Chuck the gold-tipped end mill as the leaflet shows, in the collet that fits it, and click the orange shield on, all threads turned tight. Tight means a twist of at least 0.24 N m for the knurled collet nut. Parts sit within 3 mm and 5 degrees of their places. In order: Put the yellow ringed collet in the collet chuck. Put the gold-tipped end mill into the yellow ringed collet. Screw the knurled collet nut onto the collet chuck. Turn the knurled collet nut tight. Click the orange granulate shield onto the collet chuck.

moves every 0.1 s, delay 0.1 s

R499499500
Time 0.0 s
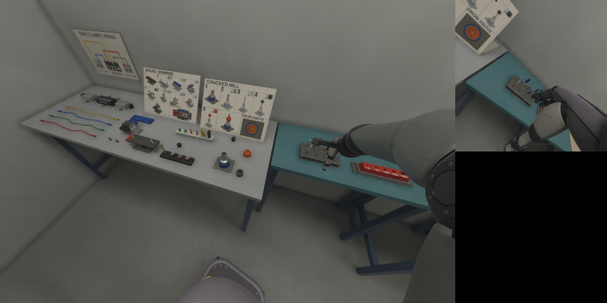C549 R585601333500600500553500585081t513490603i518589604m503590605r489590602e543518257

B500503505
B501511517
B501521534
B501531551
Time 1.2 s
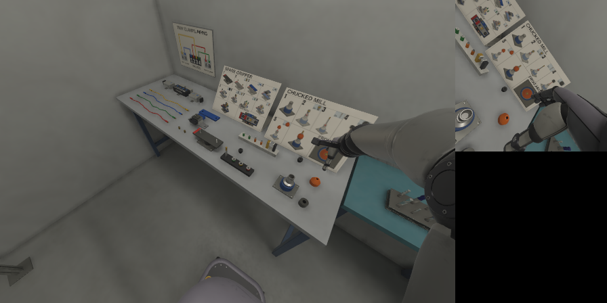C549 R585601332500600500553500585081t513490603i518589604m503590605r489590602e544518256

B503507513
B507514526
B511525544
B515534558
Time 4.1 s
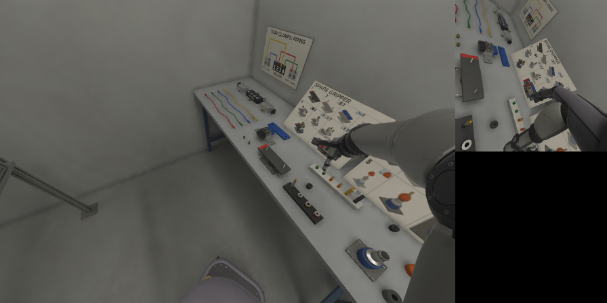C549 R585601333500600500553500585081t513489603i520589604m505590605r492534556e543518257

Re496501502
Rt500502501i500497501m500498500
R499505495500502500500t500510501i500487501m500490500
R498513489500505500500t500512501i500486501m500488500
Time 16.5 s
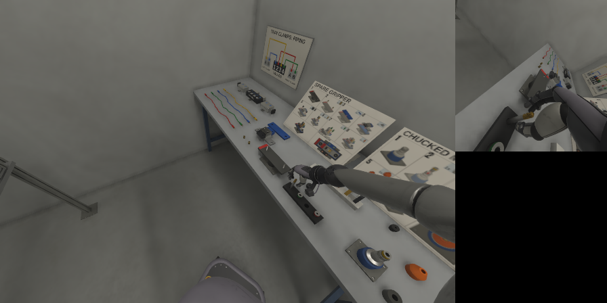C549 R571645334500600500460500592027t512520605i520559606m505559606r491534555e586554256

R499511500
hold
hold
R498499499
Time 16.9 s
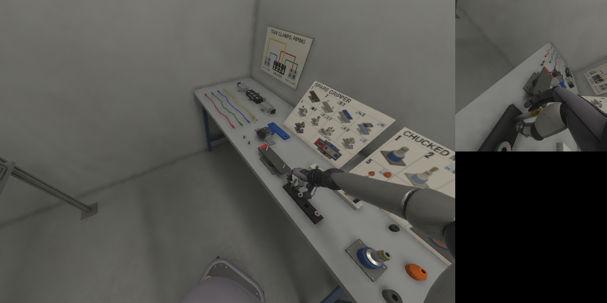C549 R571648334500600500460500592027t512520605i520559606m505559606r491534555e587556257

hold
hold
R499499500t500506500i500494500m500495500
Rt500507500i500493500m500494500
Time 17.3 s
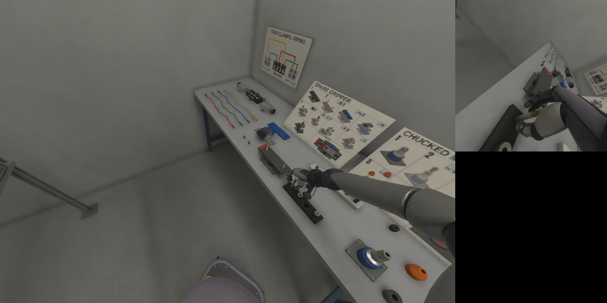C549 R571648334500600500460500592025t512521605i520558606m505558606r491534555e587556257

Ri500493500m500494500
Rt500506499i500493499m500494499
Rt500506499i500493499m500494499
Rt500505500i500494500m500494500
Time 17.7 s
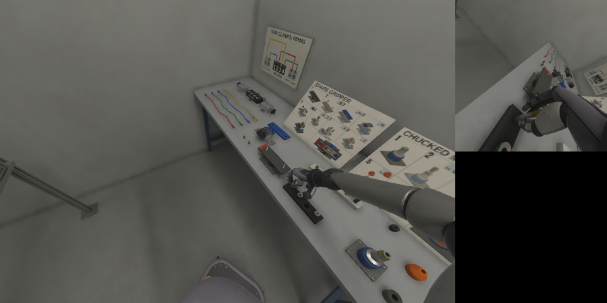C549 R571648334500600500460500592008t513529604i520548605m505550605r491534555e587556257

Rt500504500i500495500m500495500
Rt500498500i499495500m500500499
Rt500503499i499499499m500499499r500500499
Rr500500498
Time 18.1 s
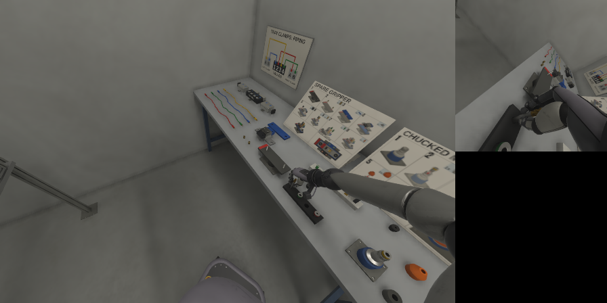C549 R571648334500600500460500592004t513529605i520544606m505548605r491534555e587556257

R499498500t500505499m500498500
R499489500r500500498
R500479499500501500500i500499500
R502464496500505500500m500497499
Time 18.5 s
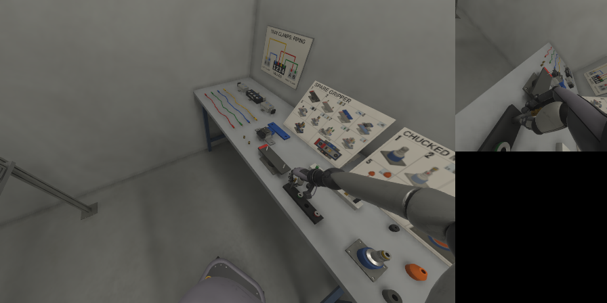C549 R571645334500600500461500592004t513531605i520546605m506548606r491534553e586554256

R505454491500510500500
R512450481500516500500
R519452471500520500500
R527459461499524500500
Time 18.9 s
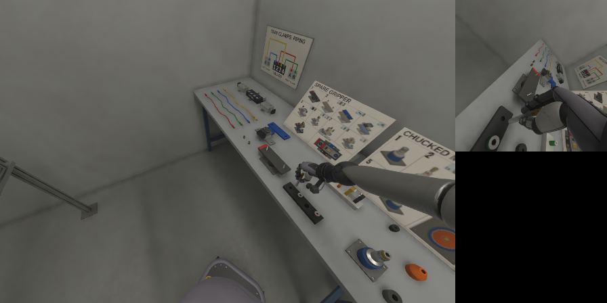C549 R575630328500600500476500597003t513530605i520545605m506548606r491534553e583538250

R531465456499526500500
R534472452499527500500
R535477450500528500500
R536482449500528499500
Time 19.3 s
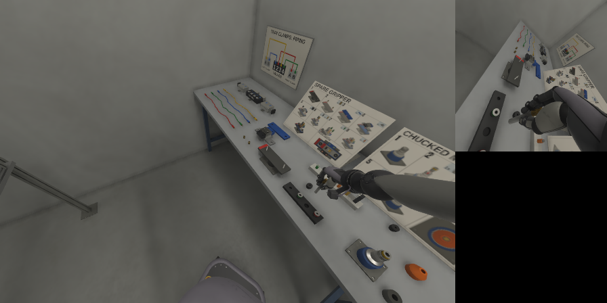C549 R586619313499600500507500600003t513530605i520545605m506548606r491534553e578523238

R536486449499528499500
R537489448499528499500
R537492448499528500500
R538495447499528500500
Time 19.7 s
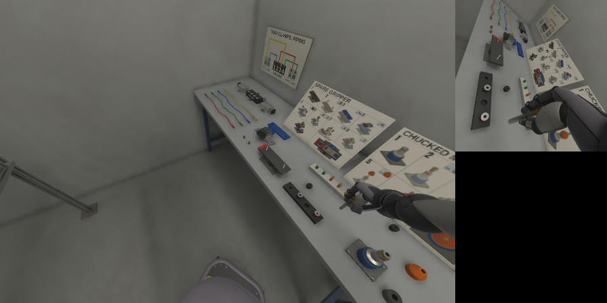C549 R599615295499600500540500592003t513530605i520545605m506548606r491534553e572515228

R538498448499528500500
R536501449499528499500
R534504452499528499500
R530507458499526499500
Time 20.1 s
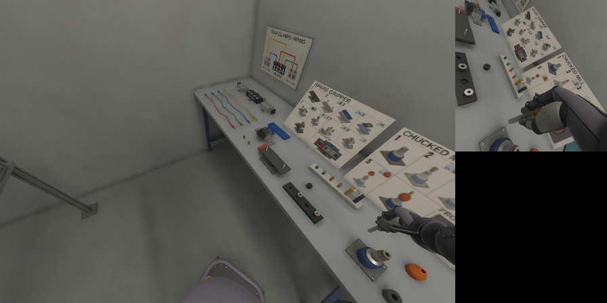C549 R612615277499600501568500574003t513530605i520545605m506548606r491534553e568512225

R525510466499524499500
R517513477499518499500
R509515487499513500500
R503511495
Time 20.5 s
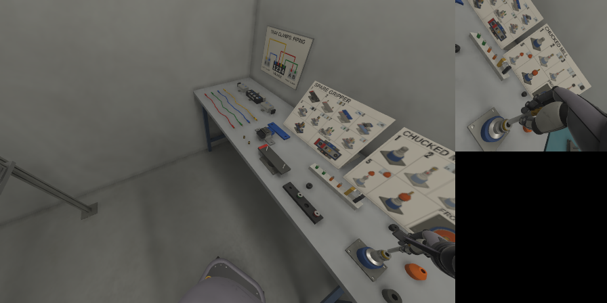C549 R619619268500600500583500555003t513530605i520545605m506548606r491534553e569513228

hold
hold
hold
hold
R499502499502500496500e507502495
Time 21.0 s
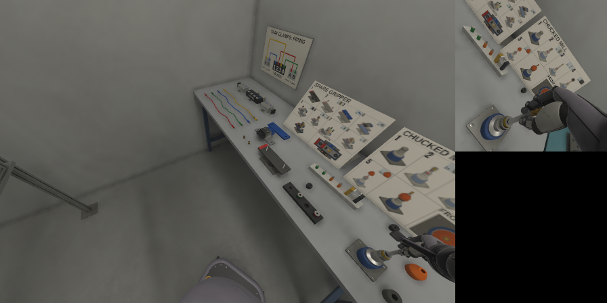C549 R619621267499600500585501553003t513530605i520545605m506548606r491534553e569514230

R500504499503500494500
R500505498503501494500
hold
hold
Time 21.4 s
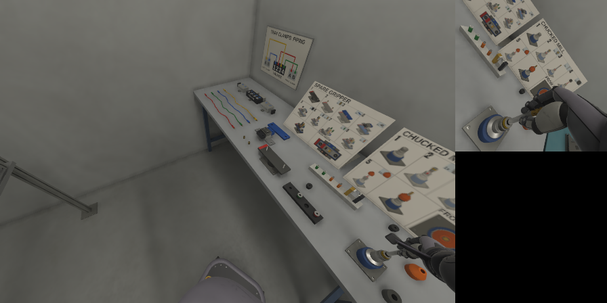C549 R620623267505600503585494553003t513530605i520545605m506548606r491534553e572515229

R498499501
hold
hold
hold
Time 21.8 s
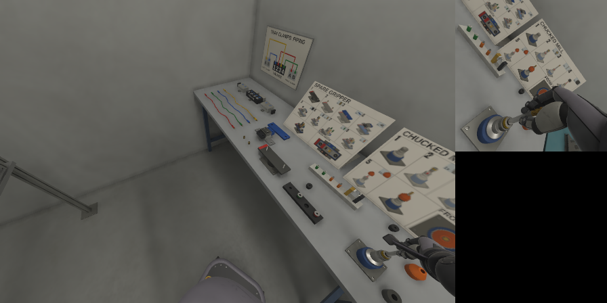C549 R620623267505600503585494553003t513530605i520545605m506548606r491534553e572515229

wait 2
R499500501
R499502500
R499504500
R499505500
hold
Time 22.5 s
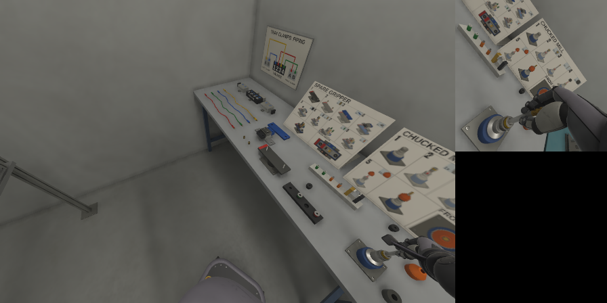C549 R620624267505600503585494553003t513530605i520545605m506548606r491534553e573516229

hold
hold
hold
R499505500
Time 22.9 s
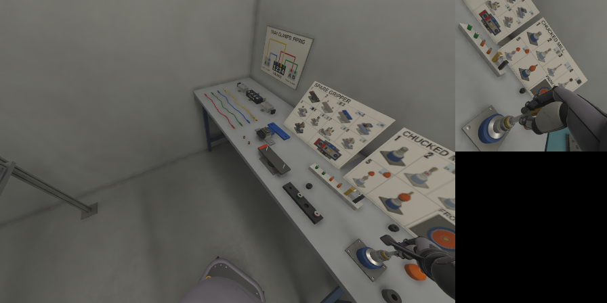C549 R620625267505600503585494553003t513530605i520545605m506548606r491534553e573516229

R499511500
R499516500
R499516500
R499512500
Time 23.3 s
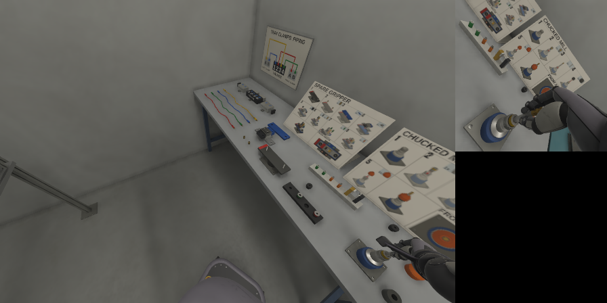C549 R620630267505600503585494553003t513530605i520545605m506548606r491534553e577520231

R499507500
hold
hold
hold
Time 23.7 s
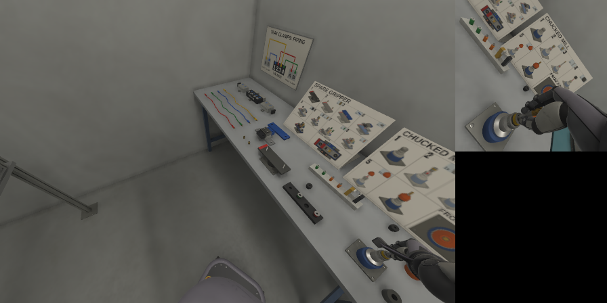C549 R620631267506600503585494553003t513530605i520545605m506548606r491534553e579521231

R499501500t500502499m500498499
R499500500t500499500i500500501m500499500
Rt500498500i500502500m500502500
Rt500497500i500503500m500503500
Rt500496500i500504499m500505500
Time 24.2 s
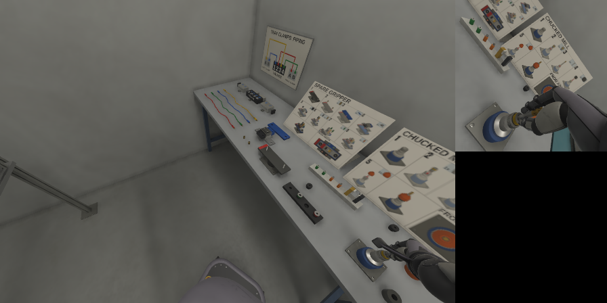C549 R620632267505600503585494553007t513528605i520546606m506549606r491534553e579521231

Rt500493500i500510500m500508500r500500501
Rt500486500i500517500m500515500r500500502
Rt500485500i500518500m500516500
Ri500513500r500500502
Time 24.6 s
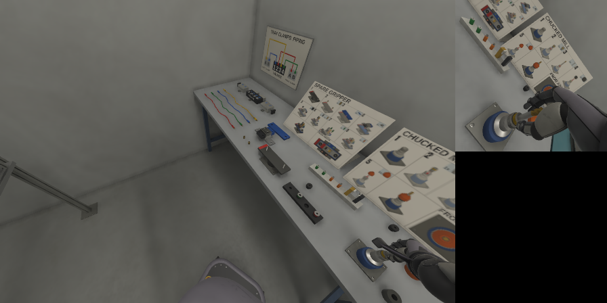C549 R620632267505600503585494553034t512516605i520562606m506563606r491534554e579521231

hold
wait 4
R499499501
R499498501
R499493501
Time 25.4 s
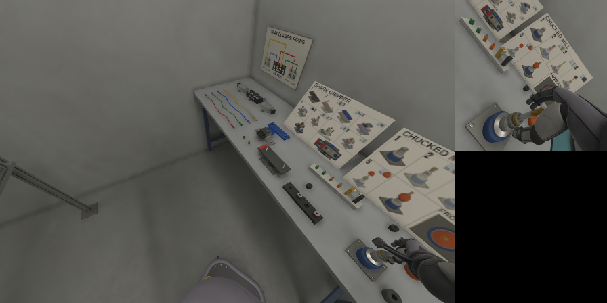C549 R620632267505600503585494553046t512511605i520569605m506569606r491534555e578521231

R499483500
R499470500501499500500
R499458499
R500456492500495500500
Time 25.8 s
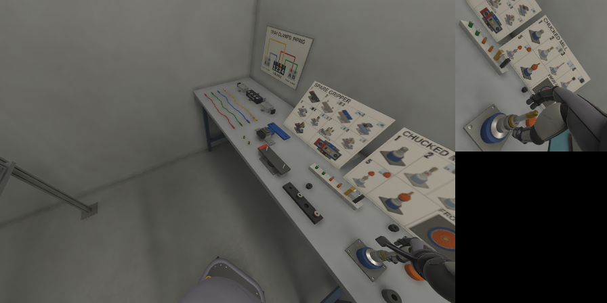C549 R620625267505600503585494553046t512511605i520569605m506569606r491534555e573516228

R502466479498488501500
R504482471498484502500e501496445
R505497471499485502500e508503457
R504506476499488501500e508505477
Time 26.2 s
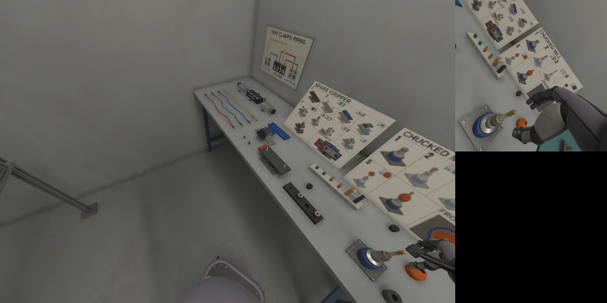C549 R621615260504600503577495564046t512510605i520569605m506569606r491534555e571512212

R503510480499490501500e507505490
R502511481498490501500e508505494
R502522476498488501500e516511497
R504536471498486501500e526519505
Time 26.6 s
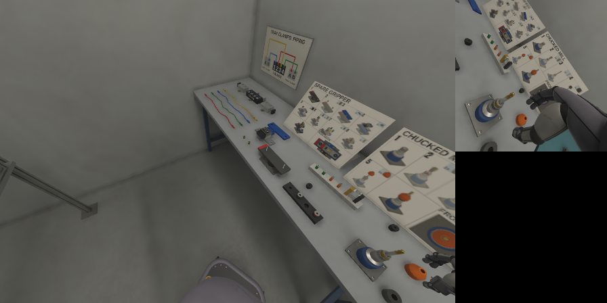C549 R622618253502600502568497573046t512510605i520569605m506569606r491534555e573514209

R503550473499486502500e535527522
R502555479499488502500e538534532
R501552487499492501500e535535527
R500545493499495500500
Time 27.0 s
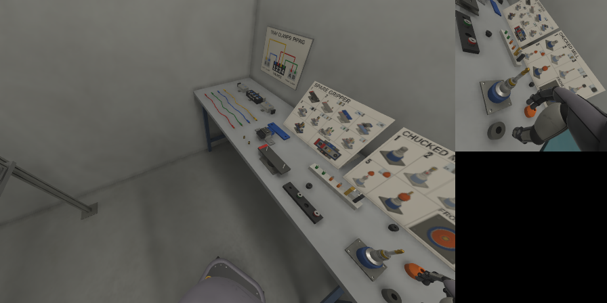C549 R623635244500600501556499583046t512510605i520569605m506569606r491534555e585525218

R500536496
R499527498500498500500
R499517500
hold
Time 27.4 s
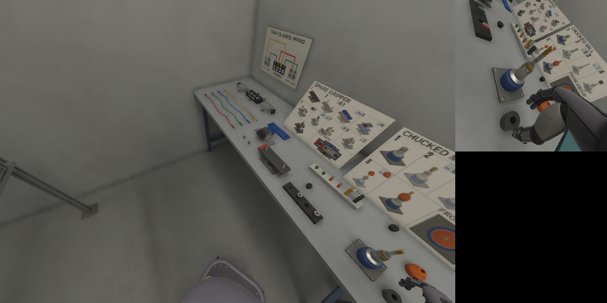C549 R624647243499600500553500585046t512510605i520569605m506569606r491534555e592533219

hold
R499499500
hold
R499500500
R499507501500500499500
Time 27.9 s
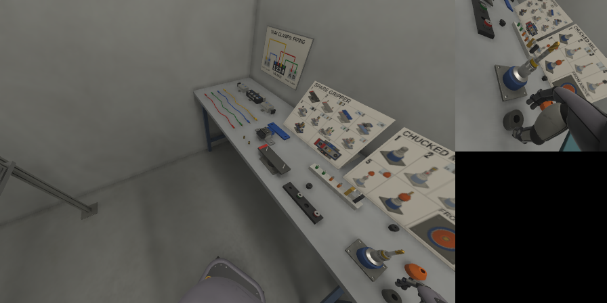C549 R624648243499600501553500585046t512510605i520569605m506569606r491534555e593534219

R499516501499500499500
R500522500
R500523500
R499516500
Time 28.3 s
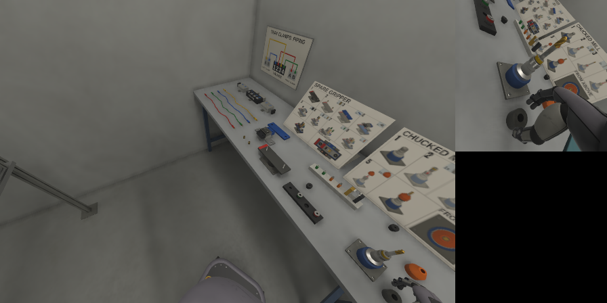C549 R624654243500600500553500585046t512510605i520569605m506569606r491534555e596539220

hold
hold
hold
Rt500504500i500497500m500497500
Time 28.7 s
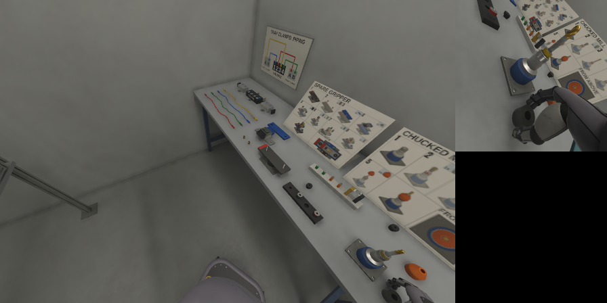C549 R624657243500600500553500585046t512511605i520569605m506569606r491534555e597541221

Rt500513500i500489500m500488500
Rt500512500i500488500m500487500
Rt500504499i500498499m499498499
Rt502516495i499495498m499494496r500500498
Rt503532488i498488496m499487493
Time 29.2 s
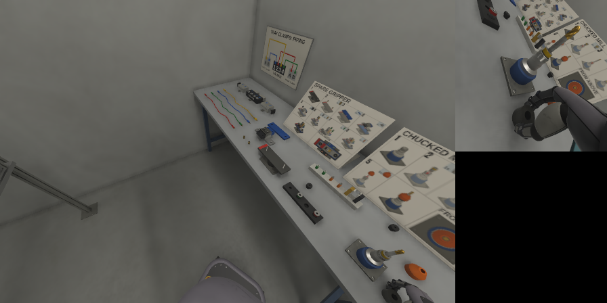C549 R624657243500600500553500585032t512517605i520561605m505562606r491534555e597541221

Rt504538483i498481495m499481492r500500497
R500491500i498481494
R499480500t504537483i497479494m500479492r500500498
R499463502500492500500r500500498
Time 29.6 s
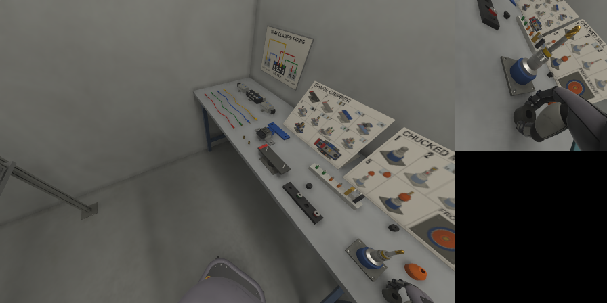C549 R624656243500600500553500585028t512521604i521561605m504561605r491534552e595539220

R499451503500482500500r500500498
R499443505500469499500t505536483i498481494m500481493r500500498e474464501
R499442506500459499500t504535484i498482494m500482493r500501498
R497448509499452500500t504533486i498483495m500482494r500501498
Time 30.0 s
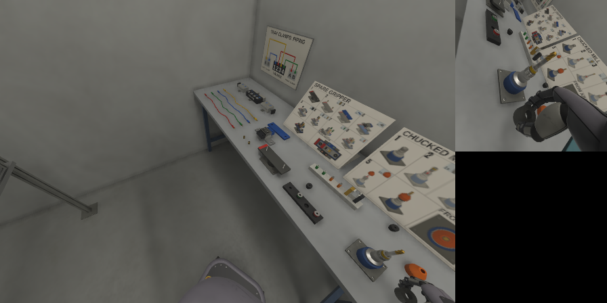C549 R624639244501600501532499595028t512520604i520560605m505561605r491534550e587527220

R496455511499449501500t504532486m499483494r500501498
R496463512499447501500t504532487i498484495m499483494r500501498
R496469512499447501500t504531488e500505518
R496474512499447501500t503530488i498485496m500484494r500501499e503508515
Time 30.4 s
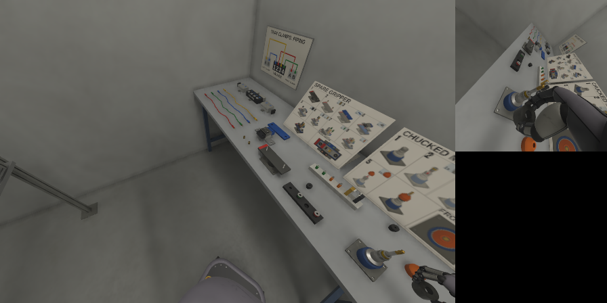C549 R623624247501600501472500596028t512520604i520560605m504561605r491535547e584525229

R496478513499448501500e504510515
R497481513500448500500t503529489e504512519
R497483514500448500500e500515532
R497485514500448500500e495518542
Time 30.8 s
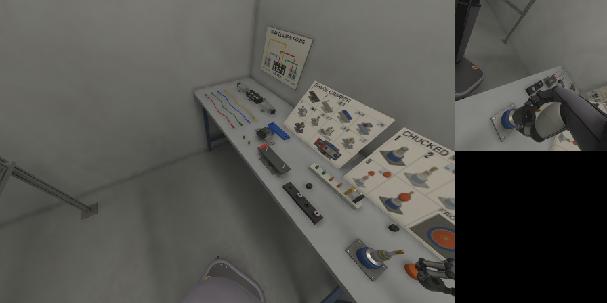C549 R622617252501600500421500561028t512520604i520560605m504561605r491536547e584529235

R496487514500449500500e490520548
R496489515500449501500e488520544
R496491514500449500500e484518541
R496493514500448500500e480517539
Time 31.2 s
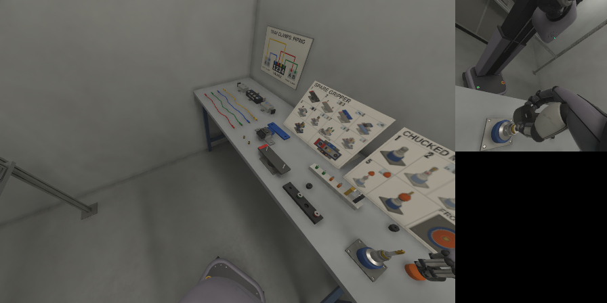C549 R621613256500600500400500503028t512520604i520560605m504561605r491536547e580535251

R496494513500448500500e474518541
R496495513500448500500e468520543
R497497513500448500500e463519541
R496498513500448500500e461515535
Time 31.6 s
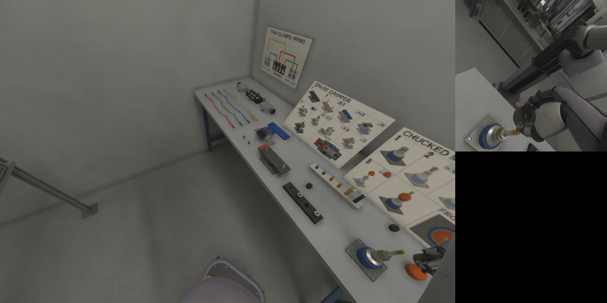C549 R621611261500600500417500444028t512520604i520560605m504561605r491536547e570541265

R497500512500448500500e461507526
R496502511500448500500e462500518
R497504510500449500500e463494512
R497507508500455500500
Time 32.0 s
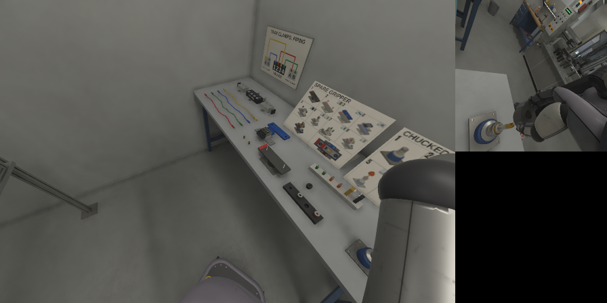C549 R620612265499600500465500406028t512520604i520560605m504561605r491536547e557542272

R498510505499465499500m500485495
R498509502499478499500
hold
R499501500
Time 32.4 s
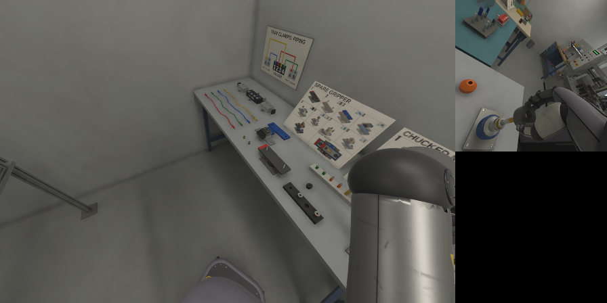C549 R620615267500600499504499400028t512520604i520560605m504561605r491536547e550542274

hold
hold
R499506500501500499500
R499514500
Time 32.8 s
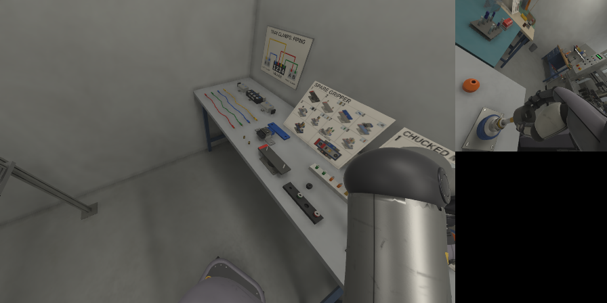C549 R620616267500600499505499400028t512520604i520560605m504561605r491536547e550542274

R499522500501500499500
R499525500
R499526500
R499526500
